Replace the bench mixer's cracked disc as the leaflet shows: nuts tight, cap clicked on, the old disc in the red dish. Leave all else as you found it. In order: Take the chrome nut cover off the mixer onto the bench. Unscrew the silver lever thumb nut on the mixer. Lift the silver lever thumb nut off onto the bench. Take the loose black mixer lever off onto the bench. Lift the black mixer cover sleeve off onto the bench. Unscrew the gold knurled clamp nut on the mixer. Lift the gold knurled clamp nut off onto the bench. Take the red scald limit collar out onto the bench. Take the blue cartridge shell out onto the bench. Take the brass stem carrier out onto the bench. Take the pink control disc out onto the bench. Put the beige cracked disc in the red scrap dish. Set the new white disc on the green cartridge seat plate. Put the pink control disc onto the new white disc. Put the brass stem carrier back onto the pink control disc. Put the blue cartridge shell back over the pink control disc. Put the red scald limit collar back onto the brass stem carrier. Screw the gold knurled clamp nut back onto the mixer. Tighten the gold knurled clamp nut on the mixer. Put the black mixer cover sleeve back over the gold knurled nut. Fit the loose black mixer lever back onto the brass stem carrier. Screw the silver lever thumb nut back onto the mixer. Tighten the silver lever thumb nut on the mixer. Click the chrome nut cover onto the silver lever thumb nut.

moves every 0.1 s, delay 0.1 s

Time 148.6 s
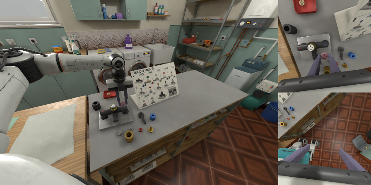C537 R599535249500600500592500462128e606486176 L471604357501600500595499531031e407528315 E522538

L467507509e484503491
L481511505500501501500
L492508502
hold
hold
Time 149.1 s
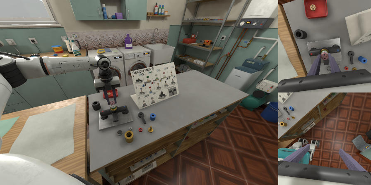C537 R599535249500600500592500462128e606486176 L458607361500600500595500530031e402530312 E522538

hold
L500501500
L500502500
L500503500
L500505500
L500506500
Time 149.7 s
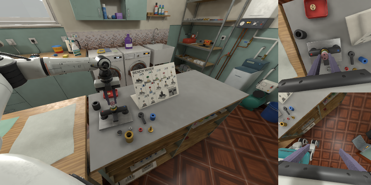C537 R599535249500600500592500462128e606486176 L458608361500600500595500530031e402530312 E522538

L500506500
L500505500
L500505500
L500505500
L500505501
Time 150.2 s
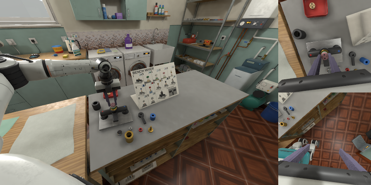C537 R599535248500600500592500462128e606486176 L458611361500600500595500530031e402531313 E522538

hold
L500501500
hold
hold
L500501500500500500514
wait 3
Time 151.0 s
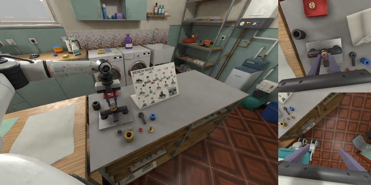C537 R599535249500600500592500462128e606486176 L458612361500600500595500530044e402531313 E522538

hold
hold
L500497500
L501490499
L505483497500500499480
L516481492
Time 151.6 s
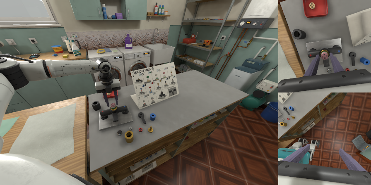C537 R599535248500600500592500462128e606486176 L459609360500600500595500530045e402530312 E522538

L528483487
L538489482
L543495479e525490512
L545500479
L545502479
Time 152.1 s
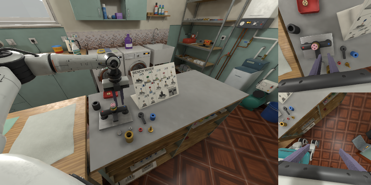C537 R599535248500600500592500462128e606486176 L477603352500600500595500530025e413526318 E522538

L545505478
L545508479
L544511479500499500500
L543513479
L543517480e539505507
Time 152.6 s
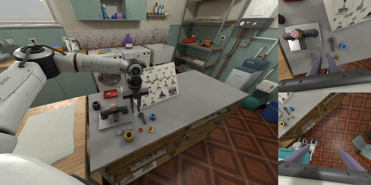C537 R599535248500600500592500462128e606486176 L502607340499600500595500531025e432527324 E522538

L540521482e538507505
L533526484e532511503
L524527488e524512501
L514523493
L506515497
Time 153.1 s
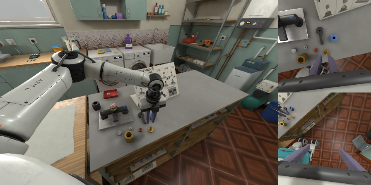C537 R599534249500600500592500462128e606486176 L519619331499600500595500531025e448532325 E522538

L501508500
hold
hold
L500509500
L500518500
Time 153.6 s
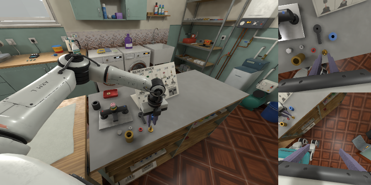C537 R599534249500600500592500462128e606486176 L520623331500600500595500531025e449534325 E522538

L500521500
L501517500
L500510499
L500503500
hold
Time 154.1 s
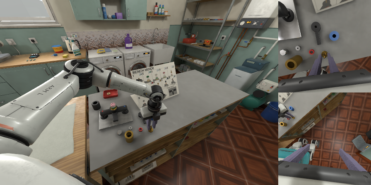C537 R599534249500600500592500462128e606486176 L520631331500600500595500531025e450538325 E522538

L500500500500500500475
L500500500
hold
hold
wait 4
L499491501
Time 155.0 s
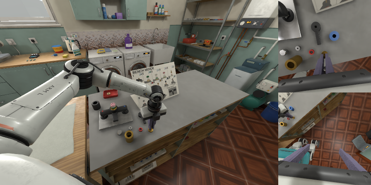C537 R599534249500600500592500462128e606486176 L520631331500600500595500531007e450538325 E522538

L496482502
L486474507
L475470511
L468470515
L464473517
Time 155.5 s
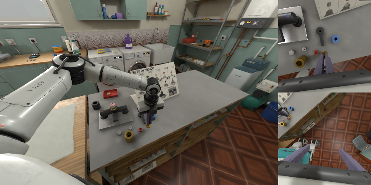C537 R599534249500600500592500462128e606486176 L513619335500600501595499531007e438531325 E522538

L462475518
L461476519e465488492
L460478519e468489491
L459480519
L459482519
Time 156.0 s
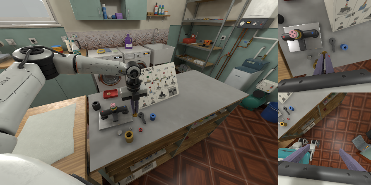C537 R599535248500600500592500462128e606486176 L491607345500600500595500531007e419526320 E522538

L458482520
L457484520
L458487521500501500500
L460492520
L464497517500500501500e485500491
